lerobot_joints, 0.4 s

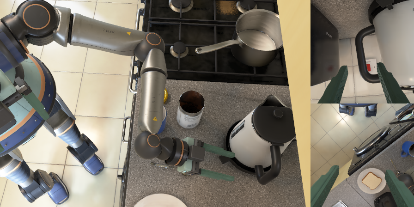R joints 156 -12 -123 52 -14 104 -127, 341 63 454, 0 0 -100, 0 100 0, 80. L joints 63 47 -67 96 6 -88 84, 616 385 167, 69 60 -41, -65 76 2, 50. Torso joints 422. Camera 635 120 944, -33 28 -90, 66 75 -1
{"right_j1.pos": 156.0, "right_j2.pos": -12.4, "right_j3.pos": -122.9, "right_j4.pos": 52.0, "right_j5.pos": -14.0, "right_j6.pos": 104.0, "right_j7.pos": -126.6, "right_grip.pos": 100, "left_j1.pos": 62.7, "left_j2.pos": 47.1, "left_j3.pos": -67.5, "left_j4.pos": 96.2, "left_j5.pos": 6.2, "left_j6.pos": -87.9, "left_j7.pos": 84.0, "left_grip.pos": 62, "t1.pos": 422.0}

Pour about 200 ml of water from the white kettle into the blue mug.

{"right_j1.pos": 156.0, "right_j2.pos": -12.5, "right_j3.pos": -122.9, "right_j4.pos": 51.9, "right_j5.pos": -14.0, "right_j6.pos": 104.1, "right_j7.pos": -126.6, "right_grip.pos": 100, "left_j1.pos": 61.2, "left_j2.pos": 42.0, "left_j3.pos": -71.1, "left_j4.pos": 80.0, "left_j5.pos": -11.7, "left_j6.pos": -76.9, "left_j7.pos": 92.7, "left_grip.pos": 62, "t1.pos": 422.0}
